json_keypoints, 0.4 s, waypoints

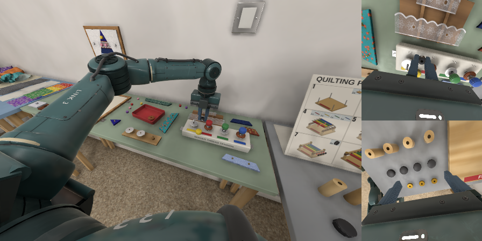R 314 -475 141, 0 0 -100, 0 -100 0, 110. L 544 87 69, 0 0 -100, 1 -100 0, 16. Base. Head 21 40. Camera 109 30 406, 72 27 -64, 35 -94 0
{"right": {"points": [314.0, -474.6, 261.1, 314.1, -409.7, 141.1, 314.0, -539.7, 141.1]}, "left": {"points": [544.9, 88.0, 189.0, 544.5, 69.3, 69.1, 544.3, 105.7, 68.9]}, "base": [0.0, 0.0, 0.000], "head": [0.359, 0.690]}

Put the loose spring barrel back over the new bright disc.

{"right": {"points": [313.9, -474.6, 261.2, 314.0, -409.7, 141.2, 313.9, -539.7, 141.2]}, "left": {"points": [522.7, 111.2, 217.9, 522.2, 96.4, 98.0, 522.0, 125.1, 97.9]}, "base": [-0.1, 0.1, 0.000]}
